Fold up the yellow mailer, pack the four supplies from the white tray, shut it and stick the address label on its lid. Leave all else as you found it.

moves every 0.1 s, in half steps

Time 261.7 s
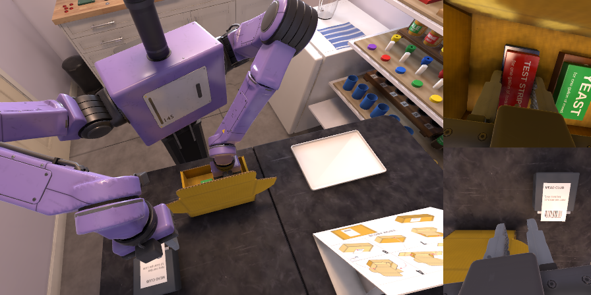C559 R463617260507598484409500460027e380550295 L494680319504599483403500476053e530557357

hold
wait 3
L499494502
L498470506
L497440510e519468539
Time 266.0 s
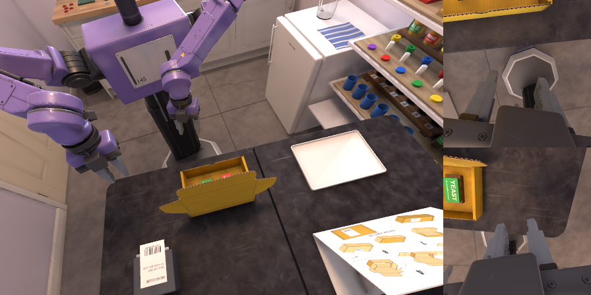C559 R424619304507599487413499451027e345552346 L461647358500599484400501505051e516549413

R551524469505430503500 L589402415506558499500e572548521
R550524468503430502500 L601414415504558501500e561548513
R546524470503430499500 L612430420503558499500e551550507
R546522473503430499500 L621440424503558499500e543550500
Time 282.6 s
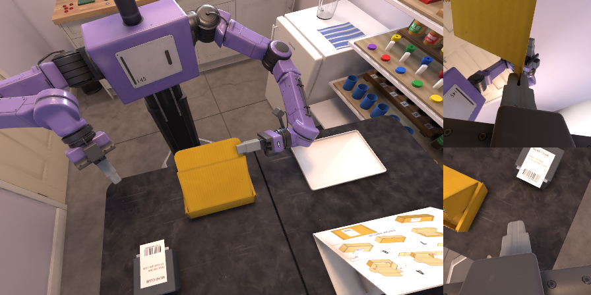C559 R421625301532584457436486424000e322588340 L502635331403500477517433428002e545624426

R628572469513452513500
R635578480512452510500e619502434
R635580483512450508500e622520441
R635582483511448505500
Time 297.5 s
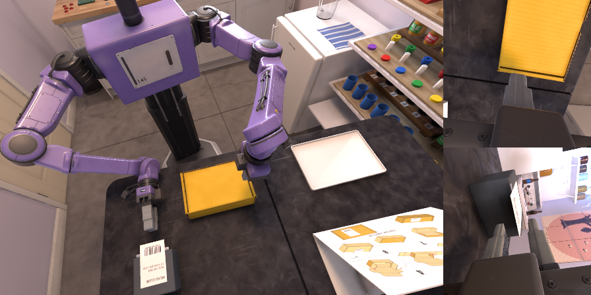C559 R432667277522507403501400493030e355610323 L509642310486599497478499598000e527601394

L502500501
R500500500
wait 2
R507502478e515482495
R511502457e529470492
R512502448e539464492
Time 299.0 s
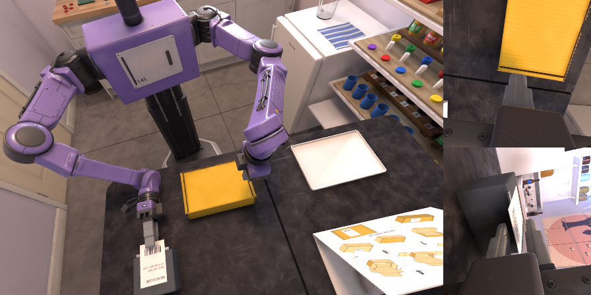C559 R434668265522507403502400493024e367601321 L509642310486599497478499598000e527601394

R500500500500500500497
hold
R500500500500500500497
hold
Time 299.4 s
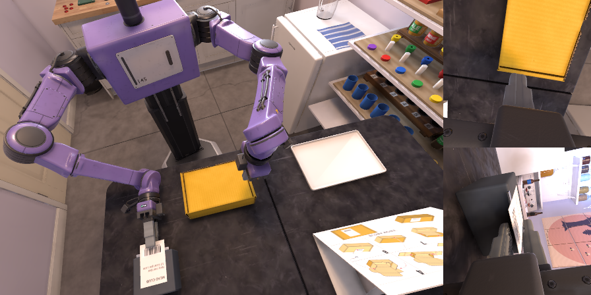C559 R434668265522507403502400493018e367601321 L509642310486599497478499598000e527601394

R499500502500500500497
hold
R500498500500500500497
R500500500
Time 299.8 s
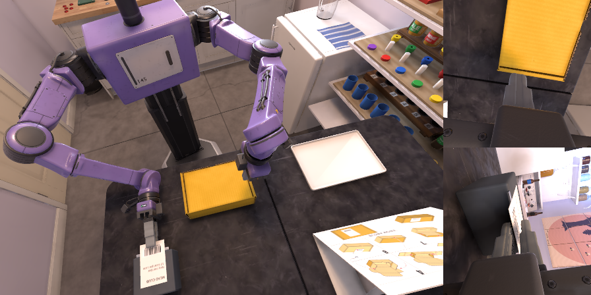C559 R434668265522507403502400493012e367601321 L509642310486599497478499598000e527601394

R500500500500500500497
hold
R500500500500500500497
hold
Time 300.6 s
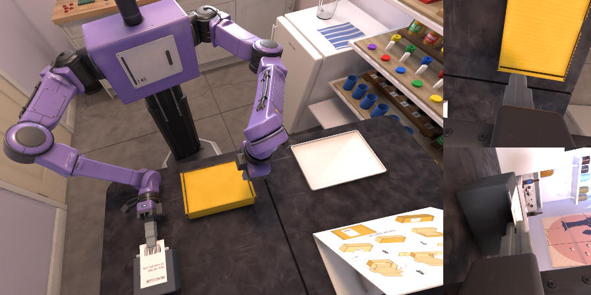C559 R434668265522507403502400493000e367601321 L509642310486599497478499598000e527601394

R496490521e500484500 Le501500498
R493478529e502468501
R493468529e506458502
R495466523e508458503
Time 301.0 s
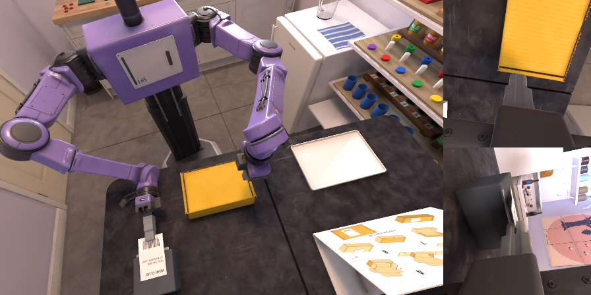C559 R434665269523507403502400493000e367597321 L509642311486599497478499598000e527602394

R496468517e501464503
R496474514e501474503
R494474513e493478503
R495468511e486480503
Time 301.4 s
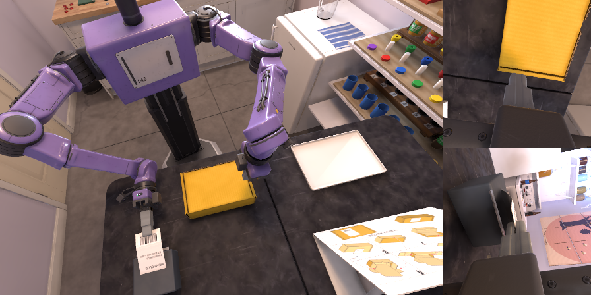C559 R433660272523507403502400493000e367592322 L509642310486599497478499598000e527601394

R497462508
R498458506
R498460506
R499472504
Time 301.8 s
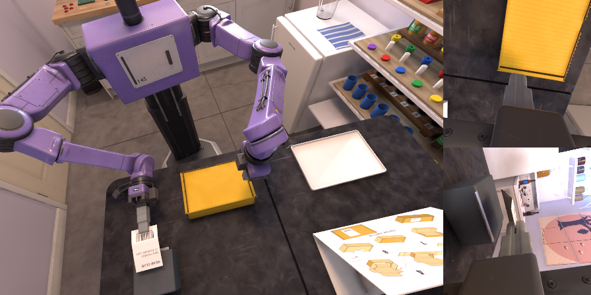C559 R432653274522507403502400493000e364587323 L509642310486599497478499598000e527601394

hold
hold
hold
R532490528503500499500
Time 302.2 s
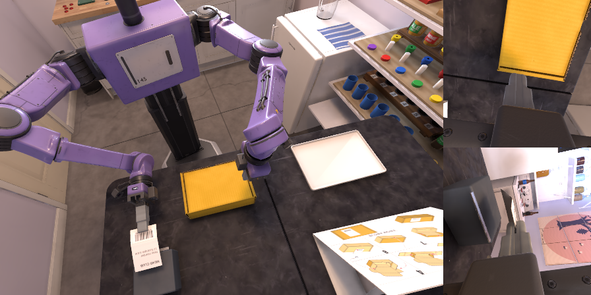C559 R432652274522507403502400493000e363586323 L509642310486599497478499598000e527601394

R561482556504500501500
R587480583506500502500
R591488591508500503500
R591496595508500503500
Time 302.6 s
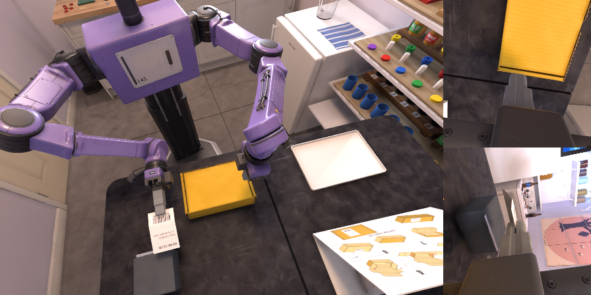C559 R447649287522511403503401489000e372588323 L509642311486599497478499598000e527601394

R586500594508500503500e574536503
R584504595508500503500e578544508
R584504595506500502500e582544513
R584506598507500500500e583544519
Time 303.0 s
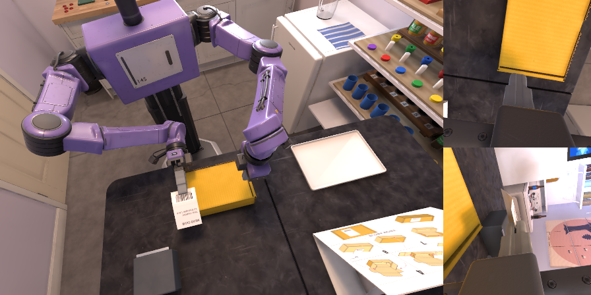C559 R462650303522516404504401484000e385594323 L509642310486599497478499598000e527601394

R586506599507498500500e588546526
R584508598508498503500e588544533
R579508592508498503500e585538538
R555516567e560534532
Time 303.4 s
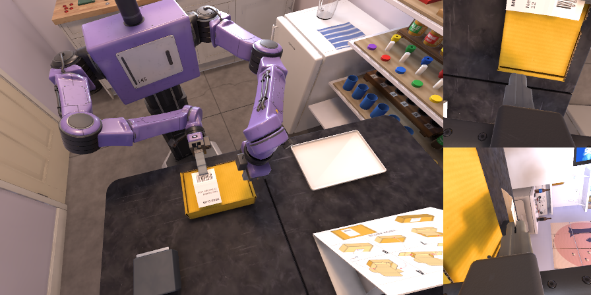C559 R476651319522521405505402480000e400602328 L509643311486599497478499597000e527602394

R528524537 L496500499
R506530513 L474510493499500497500e491504492
R497538505 L447528487502500494500
R496540507 L427536481503500492500
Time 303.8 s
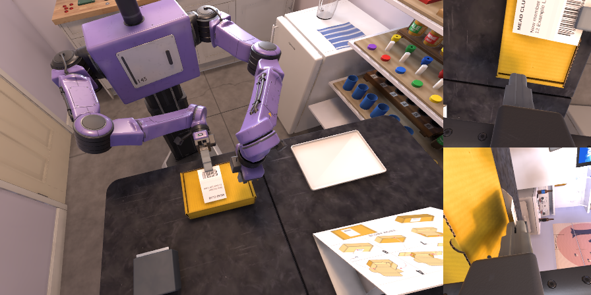C559 R478656322522521405505402480000e405607331 L504645309487599498478499598000e526602393

R496544509 L422538480503500492500
R496546514 L422538480500500493500
R496540517 L421540482500500493500e458514470
R497528512 L421538482500500493500e453518469
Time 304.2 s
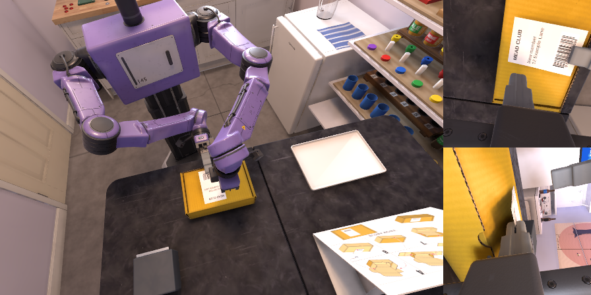C559 R478664324522521405505402480000e407611332 L491652306492600498478500597000e519604388

L425538483502500494500
L447526487
hold
hold
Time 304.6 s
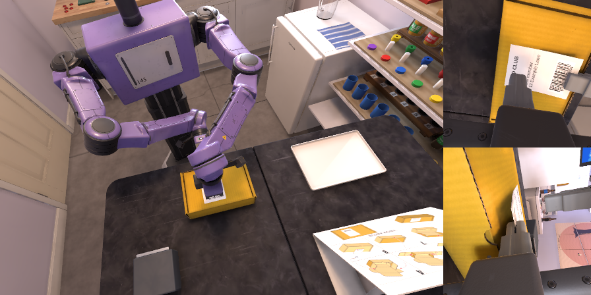C559 R477665324522521405505402479000e407612333 L482656304494600499478499598000e513606384

hold
L502500501
hold
L499518502
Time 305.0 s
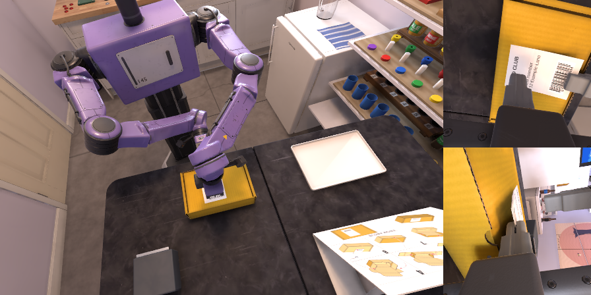C559 R478665325522521405505402479000e407612333 L482656304494600499478500597000e513606384

L499550504
L500568507
L501560506e501530503
L499542502e499524504
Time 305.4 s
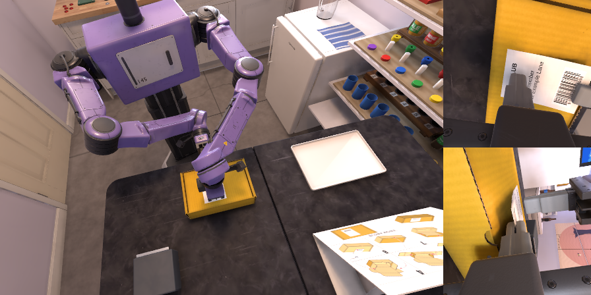C559 R478665325522521405505402479000e407612333 L483666305494600499478499597000e513610385

L497530501e496522499
L497522501
hold
hold
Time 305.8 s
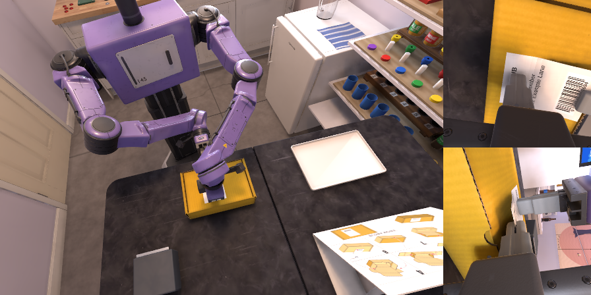C559 R478665324522521405505402480000e407612333 L482668305494600499478500597000e513612385

hold
R499502502500502500514
R499500502500502500509
R499500502500500500497
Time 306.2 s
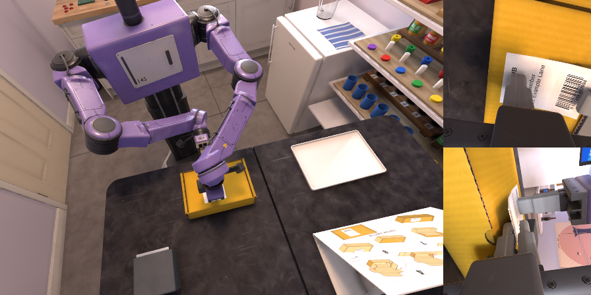C559 R477665325522521405505402480008e407612333 L482668305495600499478500597000e513612385

hold
R498498506
R496496521
R492492538 L500498500
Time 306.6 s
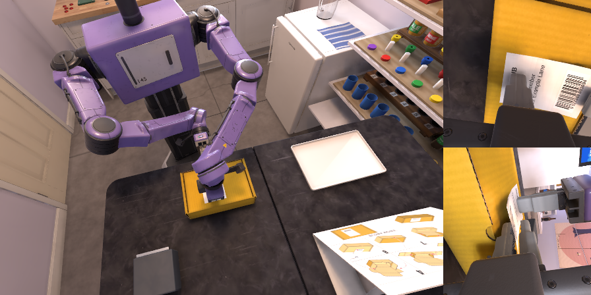C559 R477664326522521405505402480011e407612333 L482668305495600499478500597000e513612385

R489490546 L500480500
R489468546e509488504 L497464515
R488428540500500500503e519430503 L490456541
R487388535e532364514 L482472567506500502528
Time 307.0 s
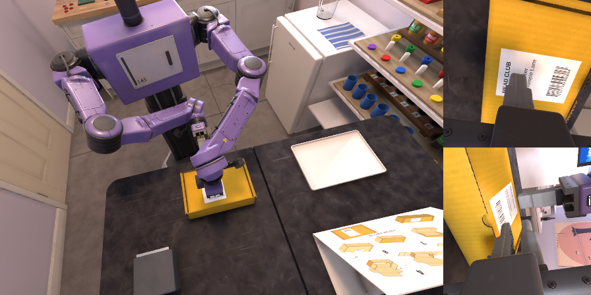C559 R475657334523521405505402479014e409611334 L481663309494600499478500597000e516610386

R481372528500502500497e527322525 L480494582515500503500
R482392536e532322550 L485514571518500505500
R488436552e547352578 L489528543
R494474553e549400582 L495536518
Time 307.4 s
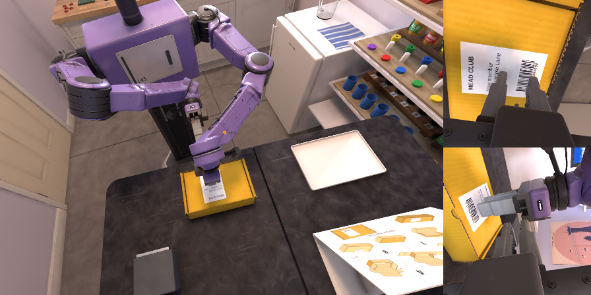C559 R473641342523521405505402479011e414583340 L479665319493600507478492597028e522610390

R498494537 L499536504
L502530501
R499500502500500500503
R499502497 L498514499492500497500
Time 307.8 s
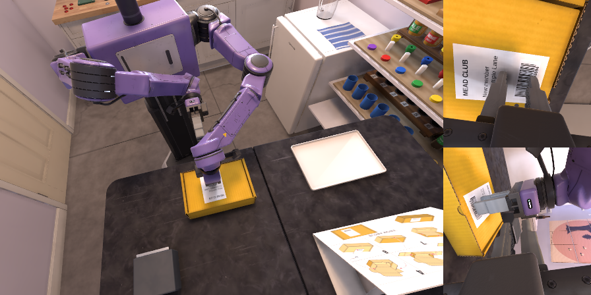C559 R473640345522521405505402480014e419576347 L479668320493600506478492597028e521612390

R501502496500500500497 L498514499476500494500e530514527
L498514499469500492500e536520536
L500512500476500496500
hold
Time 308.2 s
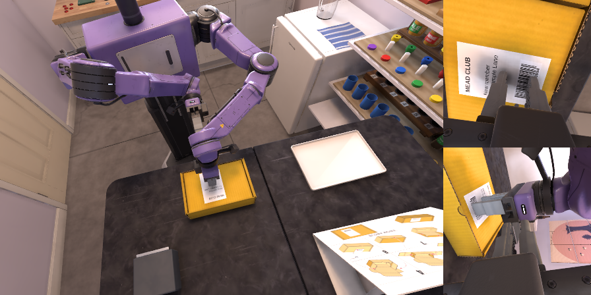C559 R473640345522521405505402480011e419576347 L479669320497600492478508597028e526613394

L498512499497500501500
hold
R501500498500500500503
hold
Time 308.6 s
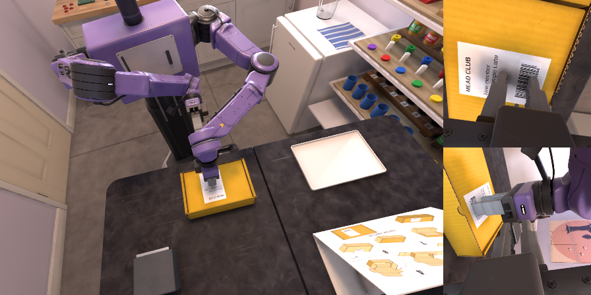C559 R473640345522521405505402480014e419576347 L479669320497599490478509597028e527614395

R501500498500500500497
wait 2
R499502497
hold
R499502497500500500540 L500490500
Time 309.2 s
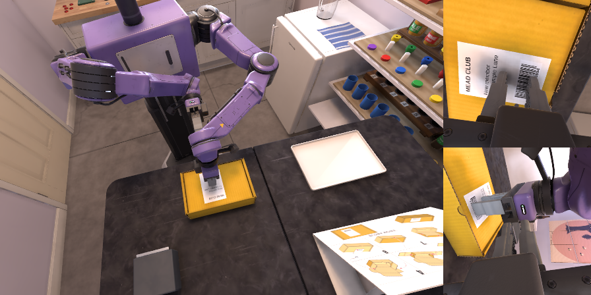C559 R473640345522521405505402480011e419576347 L479669320497600491478508597028e527614395

R501500498500500500540 L500454500
R501500498500500500540 L522426495501500503500e511462502
R500498500500500500516 L560418489502500504500e518462512
L597432494505500508500e529478526
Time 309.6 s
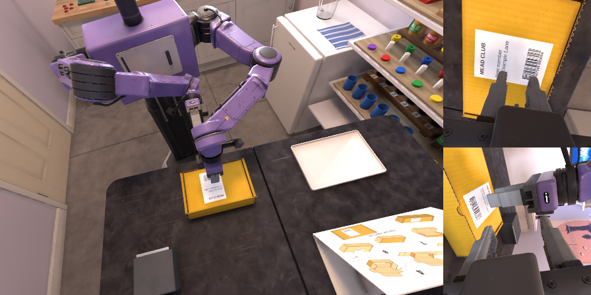C559 R473640345522521405505402480060e419576347 L484658318495600491478507597028e528609395

L616442509505500508500e540478541
L624448526505500510532e547482549
L622450539506500509500e548478558
L619450549506500509500e546480561
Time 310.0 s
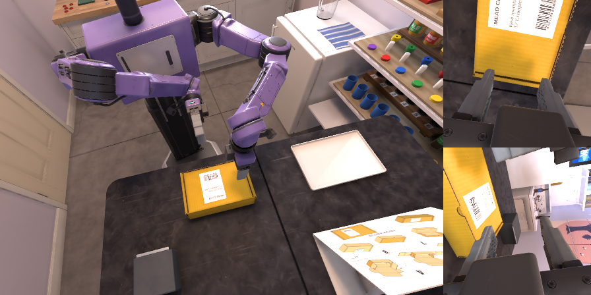C559 R473640345522521405505402480060e419576347 L506649322490599495477503597060e536605403

L617450552506500509500e541480558
R499500502 L594458542e530484546
L557476525
hold
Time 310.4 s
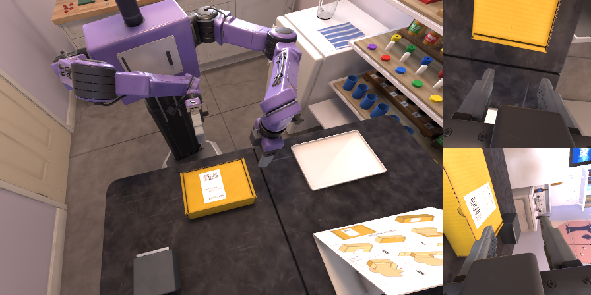C559 R473640345522521405505402480060e419576347 L520642329486599496477500597060e542602412

hold
hold
L500500500
hold
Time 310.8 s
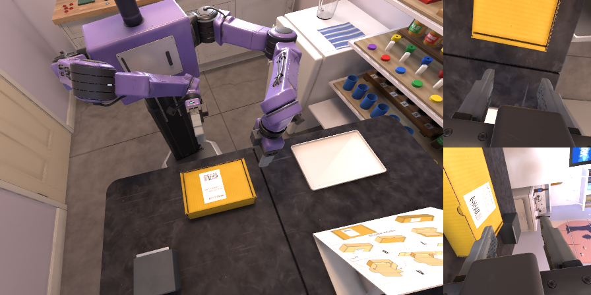C559 R473640345522521405505402480060e419576347 L520642329486599497477500597060e542602412

hold
L500500500
hold
hold
hold
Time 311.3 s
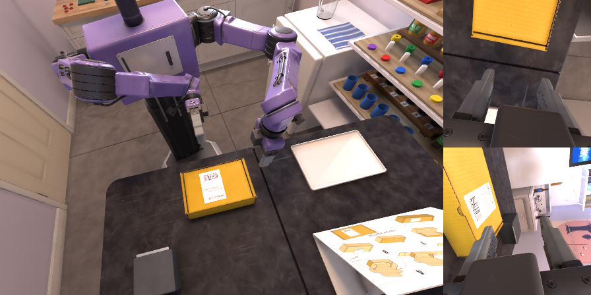C559 R473640345522521405505402480060e419576347 L521642329487599497477500597060e542602412

hold
hold
hold
hold
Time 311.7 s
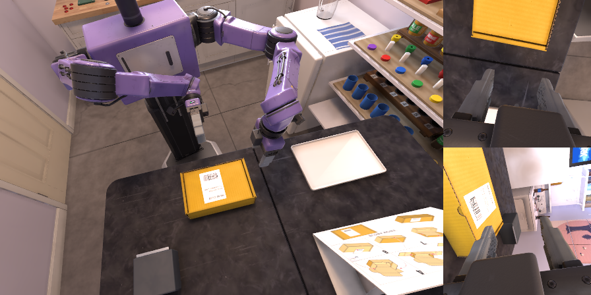C559 R473640345522521405505402480060e419576347 L521642329487599497477500597060e542602412

hold
hold
hold
hold
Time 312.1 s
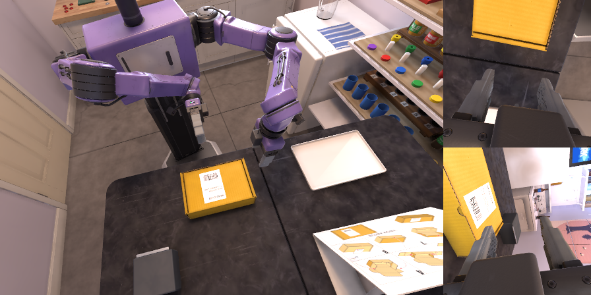C559 R473640345522521405505402480060e419576347 L521642329487599497477500597060e542602412

done
